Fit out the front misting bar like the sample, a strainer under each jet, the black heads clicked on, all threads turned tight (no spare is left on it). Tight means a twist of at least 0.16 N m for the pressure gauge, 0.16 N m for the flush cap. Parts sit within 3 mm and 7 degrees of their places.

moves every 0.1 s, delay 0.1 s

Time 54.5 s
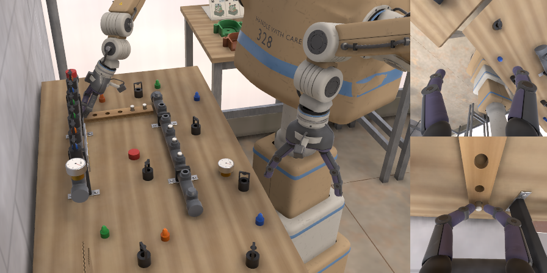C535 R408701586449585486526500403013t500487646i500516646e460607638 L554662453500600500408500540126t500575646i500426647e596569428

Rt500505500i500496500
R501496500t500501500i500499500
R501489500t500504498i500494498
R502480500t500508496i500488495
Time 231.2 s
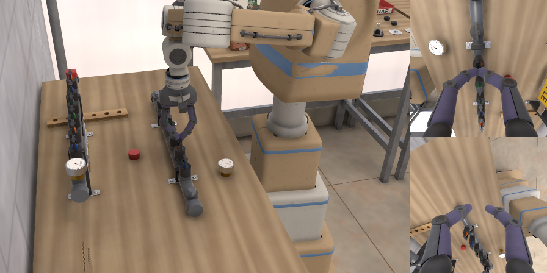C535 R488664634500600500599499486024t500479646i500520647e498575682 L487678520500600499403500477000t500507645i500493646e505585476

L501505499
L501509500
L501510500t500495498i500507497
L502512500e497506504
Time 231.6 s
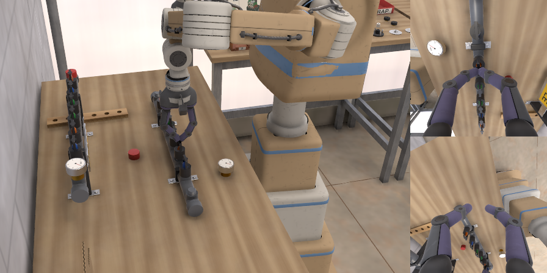C535 R488664634500600500599500486024t500479646i500520647e498575682 L487680520500600499403500476000t500507646i500494645e505587476

L502516499t500494498
L502516498
Li500507499
L502509499i500507499
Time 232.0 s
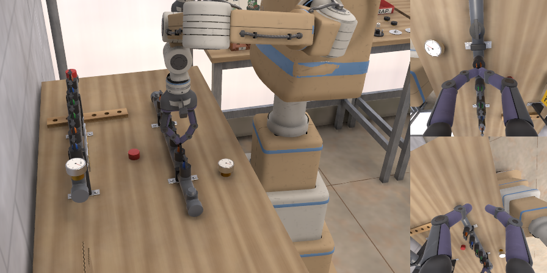C535 R489664634500600500599500486024t500479646i500520647e498575682 L487682520500600499403500477000t500506645i500494644e504587477

L502503499
L502501499
Lt500494498i500508498
hold
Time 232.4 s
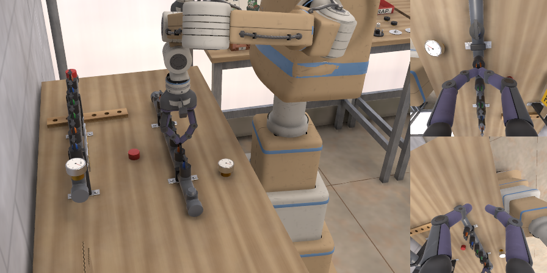C535 R488664634501600500599499486024t500479646i500520647e498575682 L487682520500600499403500477000t500506645i500494645e504587477

Lt500494498
hold
L502501499t500497499i500504499
L502500499t500512501i500489501
L502499499t500529501i500472501
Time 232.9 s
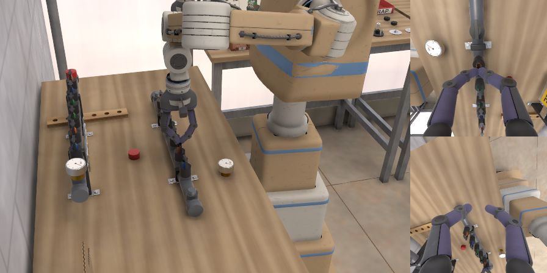C535 R488664634500600500599499486024t500479646i500520647e498575682 L487682520500600499403500477000t500507646i500493646e504587477

Lt500532501i500467501
L502493500500498500500t500524499i500473500
L502485502500496500500t500511499
L504483505500489500500
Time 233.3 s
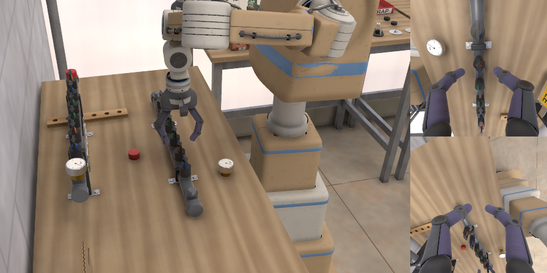C535 R488664634500600500599500486024t500479646i500520647e498575682 L487679521500600499404500474061t500539646i500462647e505585477

L507487509500479500500i500498500
L509493512500472500500e498494510
L510497512500470500500e498492512
L508498511500473500500e498495508
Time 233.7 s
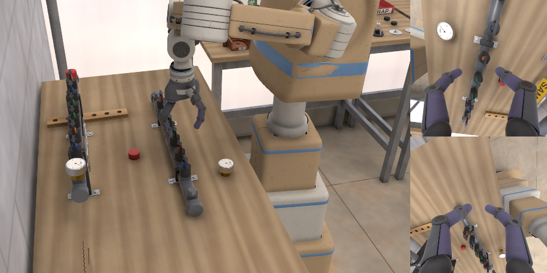C535 R488664634501600500599499486024t500479646i500520647e498575682 L490676525500600499420500440064t500540646i500460647e504582480

L506499508500481500500
L504499504500489500500
L503499501
L502499500501499500500
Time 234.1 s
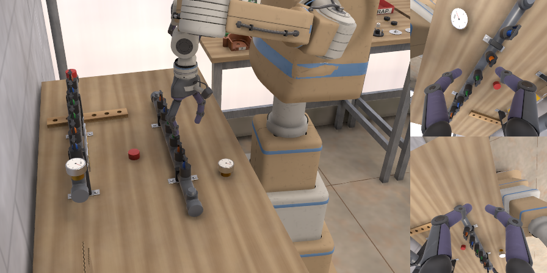C535 R488664634500600500599500486024t500479646i500520647e499575682 L492676528500600499433500426064t500540646i500460647e504582482

hold
L501499499
B500502504
B500509518
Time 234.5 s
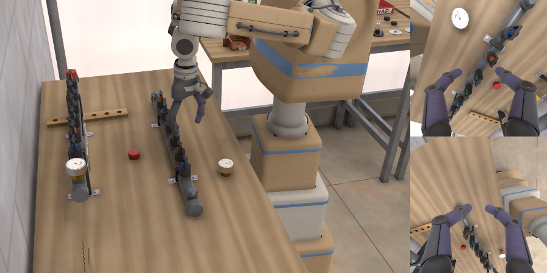C535 R488664633500600500599499487024t500479646i500520647e498575682 L492676527500600500433500426064t500540646i500460647e504582481

B499518536
B498524550
B498528557
B499528557
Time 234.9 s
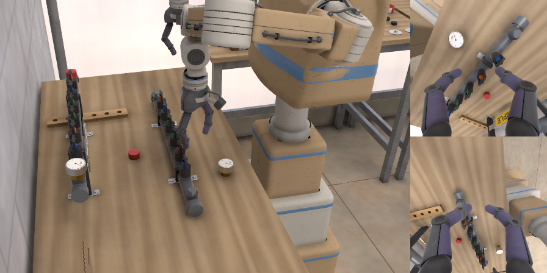C535 R483664612501600500600499500024t500479646i500520647e486575661 L501676507500600500444500417064t500540646i500460647e520582463

B499524549
B499516534
B499508516
hold
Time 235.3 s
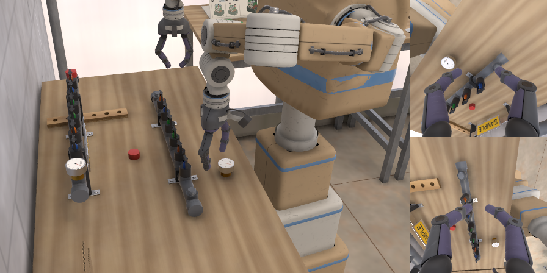C535 R481664595500600500599500511024t500479646i500520647e479575645 L510676493500600501453501412064t500540646i500460647e533582452

hold
hold
hold
hold
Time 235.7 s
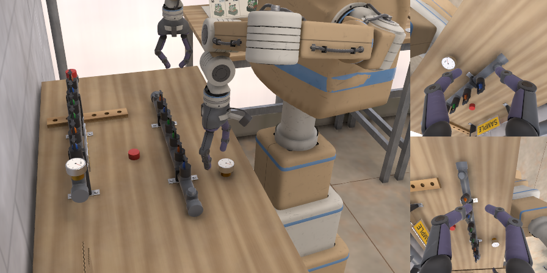C535 R481664596501600500599499511024t500479646i500520647e479575645 L510676494500600500453500412064t500540646i500460647e533582452

hold
hold
L502499503500494500500
L503499506500487500500
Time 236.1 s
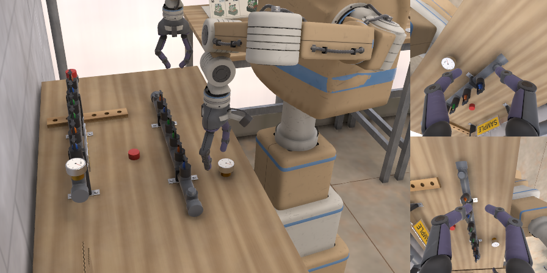C535 R481664596500600500599500511024t500479646i500520647e479575645 L510676494500600500456500410064t500540646i500460647e533582452

L505499510500479500500
L506499513500471500500
L506499515500467500500e494498511
L506499516500465500500e494493514
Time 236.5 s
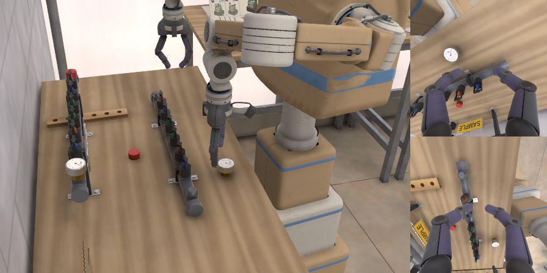C535 R481664596501600500599499511024t500479646i500520647e479575645 L512676499500600500493500400064t500540646i500460647e531583455

L506499516500465500500e494496513
L506499516500465500500
L507499516500465500500
L507500515500465500500
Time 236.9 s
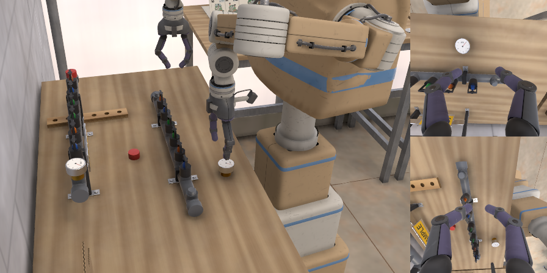C535 R481664596501600500599499511024t500479646i500520647e479575645 L514676506500600500544500410064t500540646i500460647e528583461

L507502516501464500500e494502513
L506505516501464500500e495496515
L506509515500464501500e493504515
L506515515500466501500e491516513
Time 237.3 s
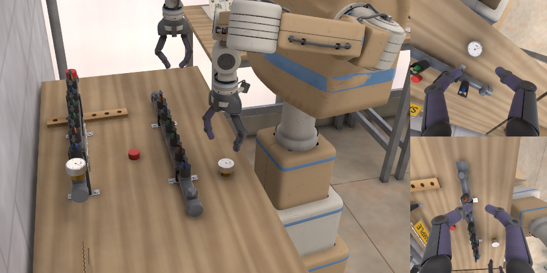C535 R481664596501600500599499511024t500479646i500520647e479575645 L516678513500600500584500445064t500540646i500460647e525584467

L505526512500473500500e491524512
L504536507500482500500e492532509
L503532504501490500500e495532502
L503523501e498523500
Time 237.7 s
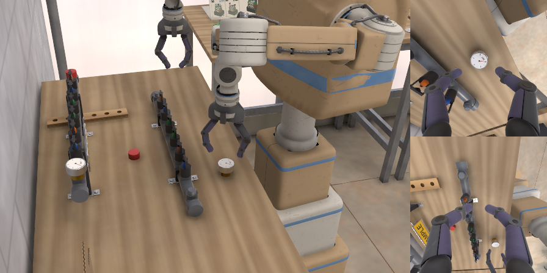C535 R481664596500600500599500511024t500479646i500520647e479575645 L517692518500600500596500472064t500540646i500460647e522596471

L502511499500500501500e499513499
Le500506499
L501499499
hold
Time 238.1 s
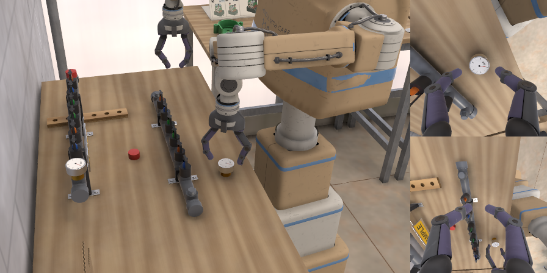C535 R481664596500600500599500511024t500479646i500520647e479575645 L517695517500600500596500473064t500540646i500460647e521599471

R501499498500499500500t500494500i500506500 L502500500t500495500i500505500
R499499494500494500500t500484500i500516500e500494492 L502505502
R496498488500488500500e499491485 L503510503t500495500i500505500
R492498479500480500500e496493478 L503512501t500495500i500505500
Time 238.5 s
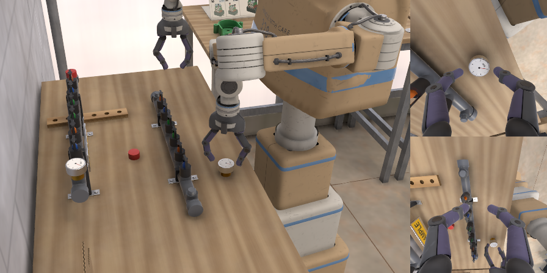C535 R480664593501600500598499520048t500467646i500531647e479573642 L518698518500600500596500473056t500536646i500464647e521601472

R489498472500473500500 L502511500500500500500t500495500i500505500
R488499469500468501500 L502506499t500495500i500505500
R487499467499466501500 Lt500495500i500505500
R487498467499466500500 Lt500495500i500505500
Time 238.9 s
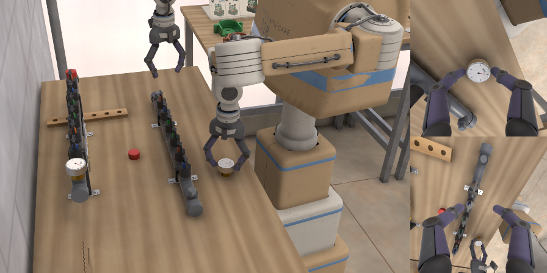C535 R474664580501600500579499561056t500463646i500536647e476572629 L518701518500600500596500473045t500530646i500469647e521604473

R486498468500466500500 Lt500495500i500505500
R486498467500465501500 L501499500t500498500i500505500
R486498467499466501500 L501498500t500490497i500514496
R487499467499466501500 L501490500t500480493i500528490
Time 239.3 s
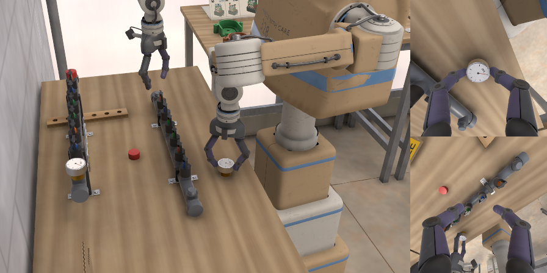C535 R467664566501600501540499592056t500463646i500536647e476572615 L518701518500600500596500473040t500528646i500472647e521604473

R486499467499465501500 L501480500t500472488i500539482
R486498467499466501500 L501467499
R486499467499466501500 L502455500t500473489i500539482e504465495
R487501468500466501500 L502447499e507457493
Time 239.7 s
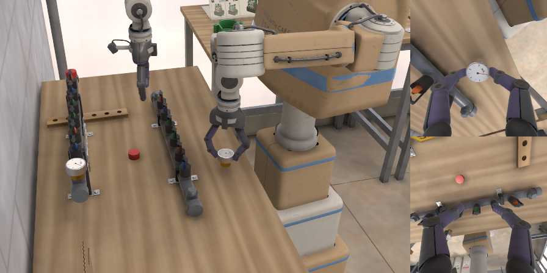C535 R460664552500600500489500599056t500463646i500536647e480572599 L518688518500600500596500473036t500525645i500472646e522594471

R487504469500466500500 L503444495500502499500e513448492
R486515468499466501500 L505448481500507499500e520451479
R487528471499470501500e507538463 L509458466500512499500e526465465
R492539481499480501500e502549473 L512474453500516499500e530482454
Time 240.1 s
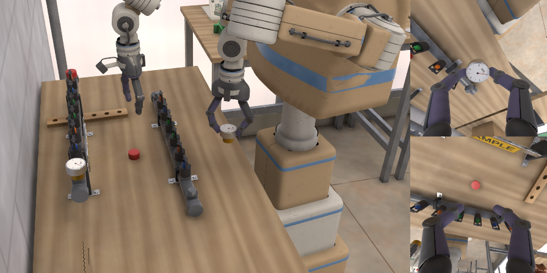C535 R454671539500600501444500583056t500463646i500536647e485581582 L520667510500600500593500463036t500525645i500472646e530575463

R498546492500491501500e499547485 L513490446500519500500e532495450
R500549499500497501500e500545490 L514497443500521500500e536501450
R501544501e503539492 L514498445499520499500e538502456
R502535503e504531494 L513499448499518499500e540498464
